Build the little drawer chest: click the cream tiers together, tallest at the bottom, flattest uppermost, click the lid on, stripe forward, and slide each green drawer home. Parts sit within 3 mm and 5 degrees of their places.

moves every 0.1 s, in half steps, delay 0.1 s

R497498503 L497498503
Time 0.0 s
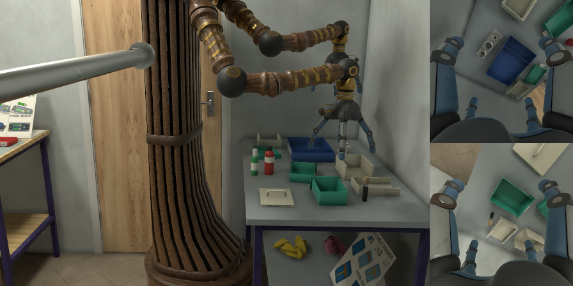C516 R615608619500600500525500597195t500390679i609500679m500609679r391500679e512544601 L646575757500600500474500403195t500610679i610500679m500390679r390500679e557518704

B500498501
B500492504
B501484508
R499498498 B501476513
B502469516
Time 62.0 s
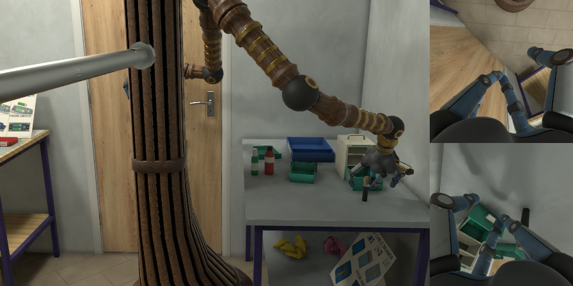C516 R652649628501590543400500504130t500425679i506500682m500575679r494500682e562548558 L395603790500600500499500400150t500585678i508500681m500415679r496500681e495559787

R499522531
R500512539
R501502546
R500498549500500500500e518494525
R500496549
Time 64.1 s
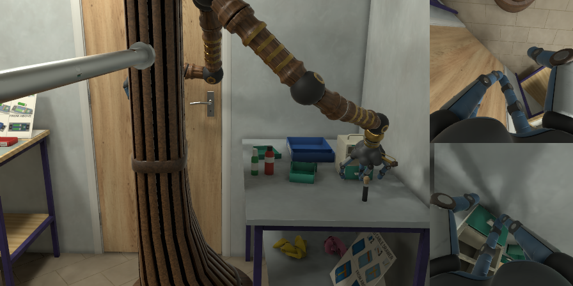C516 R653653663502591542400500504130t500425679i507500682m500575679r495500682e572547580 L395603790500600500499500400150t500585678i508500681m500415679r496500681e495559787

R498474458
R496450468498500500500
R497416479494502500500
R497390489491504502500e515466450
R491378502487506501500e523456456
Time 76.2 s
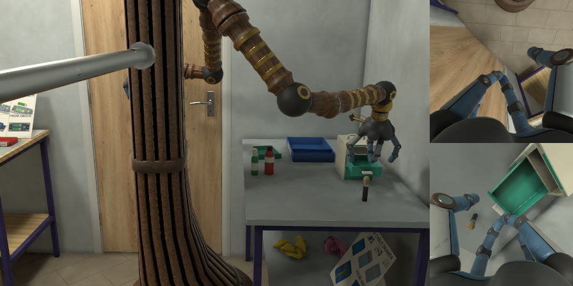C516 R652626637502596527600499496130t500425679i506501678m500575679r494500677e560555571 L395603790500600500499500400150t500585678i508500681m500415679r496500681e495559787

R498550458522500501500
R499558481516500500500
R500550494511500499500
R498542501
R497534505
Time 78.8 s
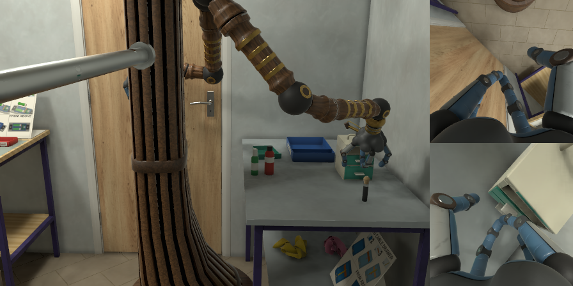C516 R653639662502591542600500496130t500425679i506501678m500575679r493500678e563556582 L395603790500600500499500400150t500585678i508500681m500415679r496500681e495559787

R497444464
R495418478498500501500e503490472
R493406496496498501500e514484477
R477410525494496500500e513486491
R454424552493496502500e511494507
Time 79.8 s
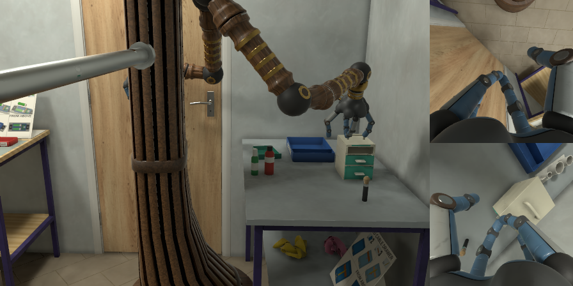C516 R635609677500595532600499500130t500425679i506501678m500575679r493500678e562556580 L395603790500600500499500400150t500585678i508500681m500415679r496500681e495559787

R414494604490496500500e515496562
R414496604490496500500e516494566
R412498604490494500500e519490573
R413498602490494500500e517488581
R413496602492494500500e515484586
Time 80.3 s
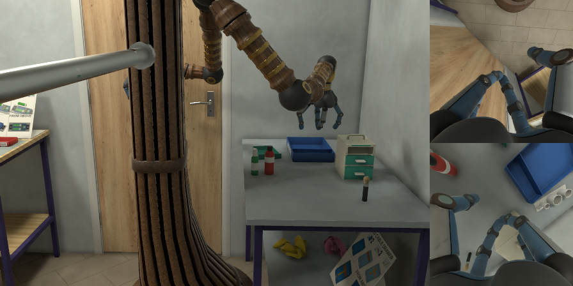C516 R612608705499598522600500505130t500425679i506501678m500575679r493500678e566555598 L395603790500600500499500400150t500585678i508500681m500415679r496500681e495559787

R412498604492494500500e514480592
R412500604490496500500e510474599
R413504602490496498500e502472606
R415508602492494498500e496470608
R415516602492494498500e486470612
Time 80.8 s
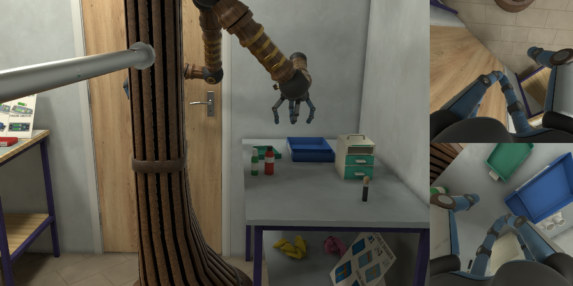C516 R588609734499599511600500509130t500425679i506501678m500575679r493500678e569549624 L395603790500600500499500400150t500585678i508500681m500415679r496500681e495559787

R416528598492496498500e475468615
R425546586494496499500
R439564569494496499500
R463582540496496499500
R483594516
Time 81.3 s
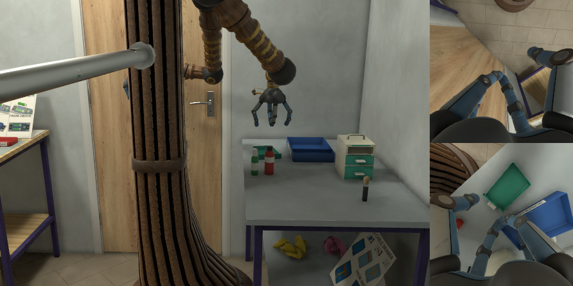C516 R567620759500600501599500513130t500425679i506501678m500575679r493500678e561541654 L395603790500600500499500400150t500585678i508500681m500415679r496500681e495559787

R498592501502498500500
R501578496
R501558494502500499500
R501540494
R501520496e496496507
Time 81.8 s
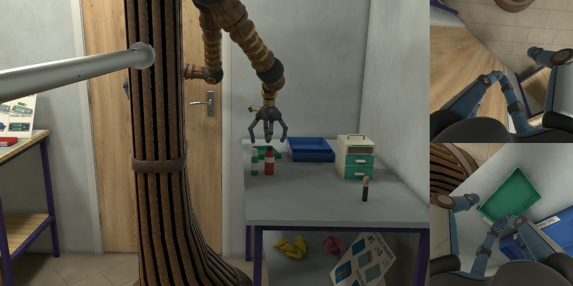C516 R565642762499600500599501515130t500425679i506501678m500575679r493500678e552542662 L395603790500600500499500400150t500585678i508500681m500415679r496500681e495559787

hold
hold
hold
hold
hold
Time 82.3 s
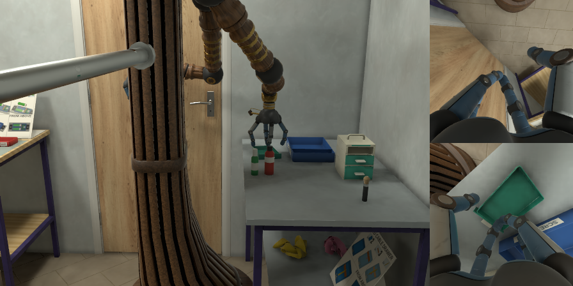C516 R565644762500600500599500515130t500425679i506501678m500575679r493500678e552542662 L395603790500600500499500400150t500585678i508500681m500415679r496500681e495559787

R497516495t500505500i501499501m500495500r500500501
R498534493
R498544493t500505500i502499501m500495500r499500501
R497544495t500505500m500495500
R499536496t500505500i499500499m500495500r501500499
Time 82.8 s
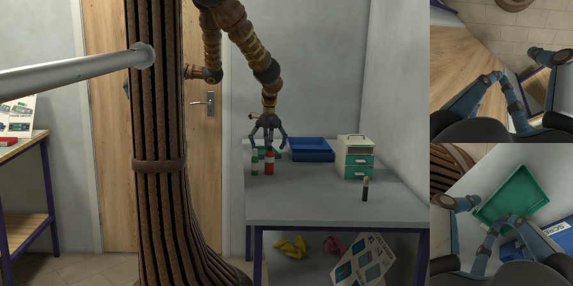C516 R565650761500600500599500515122t500429679i508500680m500571679r491500680e549542665 L395603790500600500499500400150t500585678i508500681m500415679r496500681e495559787

R499524496t500505500m500495500
R499510498t500505500m500495500
Rt500505500m500495500r502500500
Rt500505500m500495500
Rt500505500i498500500m500495500
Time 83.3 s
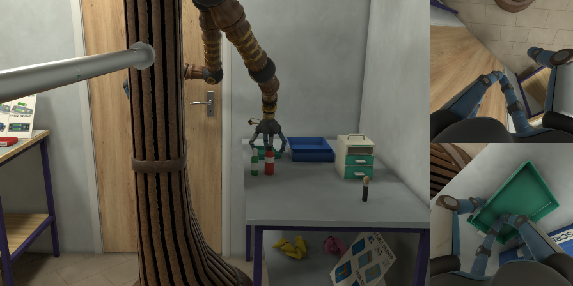C516 R565657761500600500599500515108t500437679i508500679m500564679r491500679e545542668 L395603790500600500499500400150t500585678i508500681m500415679r496500681e495559787

Rt500500499m500495500
Rt500501500i498500499m500499500r502500499
Rt500515497i481500487m500480495r520500487
Rt500529492i464500471m501462487r537500471
Rt500538486i454500457m500449477r547500456
Rr546500457
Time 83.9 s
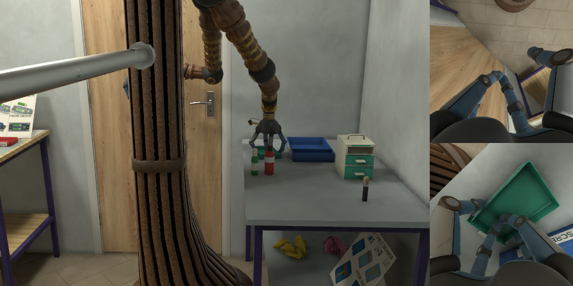C516 R565657761500600500599500515098t500441679i507500679m500559679r493500679e545542668 L395603790500600500499500400150t500585678i508500681m500415679r496500681e495559787

Rt500537486i454500458m500448477r548501458
hold
hold
hold
hold
R497498495
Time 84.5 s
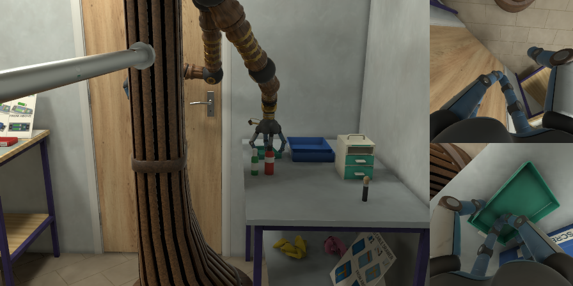C516 R565657761500600500599500515097t500442678i507501679m500559678r495500679e545542668 L395603790500600500499500400150t500585678i508500681m500415679r496500681e495559787

hold
hold
hold
R499478498
R499454498
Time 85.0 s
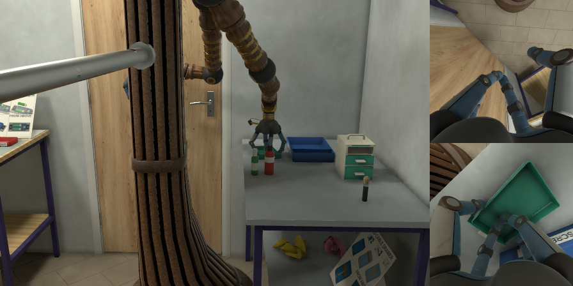C516 R565657761500600500599500515097t500442678i507501679m500559678r495500679e545542668 L395603790500600500499500400150t500585678i508500681m500415679r496500681e495559787

R499424498
R499400498e542492473
R499382498e545482478
R501372494498502500500e542480482
R511372482498504501500e541482477
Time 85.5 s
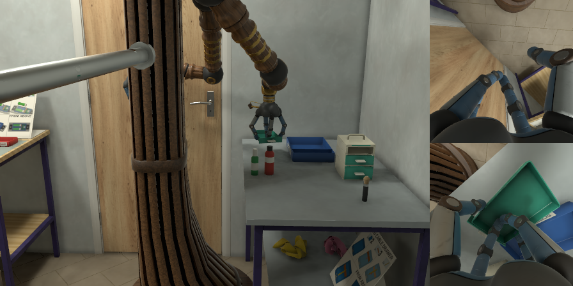C516 R565635761500600501599499515097t500442678i507501679m500559678r495500679e556543658 L395603790500600500499500400150t500585678i508500681m500415679r496500681e495559787

R521380464498504501500e543486468
R540398440498504501500e545492452
R555418419498506501500e543500436
R566440403e537508425
R569458396498504501500e531512419
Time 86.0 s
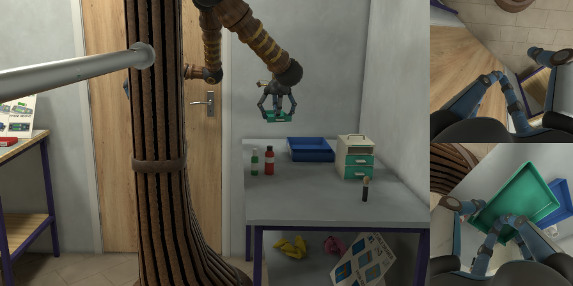C516 R574606749501600502599499511097t500442678i507501679m500559678r495500679e568542643 L395603790500600500499500400150t500585678i508500681m500415679r496500681e495559787

R572474392498504501500e523512417
R573484390496504499500e517510418
R573492390496506499500e512510419
R573498388498506501500e508510419
R575500389498504501500i453499457m498448477r547500457e505508421
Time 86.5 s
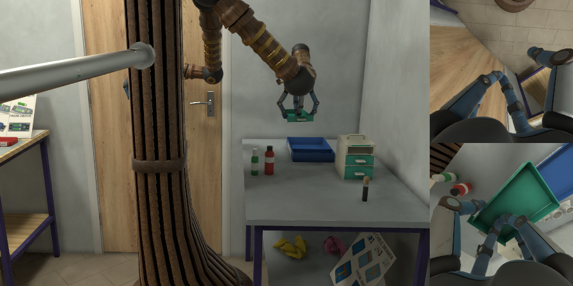C516 R596599717501600502600499506097t500442678i507501679m500559678r495500679e573547618 L395603790500600500499500400150t500585678i508500681m500415679r496500681e495559787

R575500389498504500500e505504423
R573498390498504500500e504502427
R573498390498504500500e501498430
R573498390498506500500e500496434
R573498390e502492436
